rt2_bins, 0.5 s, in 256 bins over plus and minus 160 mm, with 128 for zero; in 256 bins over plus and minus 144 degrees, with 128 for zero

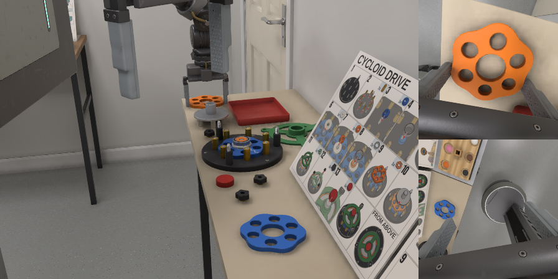R 395 -203 378, 0 0 -100, -66 -76 0, 110. L 286 799 13, 0 0 -100, 97 24 0, 110. Base. Camera 491 -701 511, -12 91 -38, 99 11 -5

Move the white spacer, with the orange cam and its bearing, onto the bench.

0 128 128 128 128 128 128 0 142 91 169 128 128 128 89 128 128 128
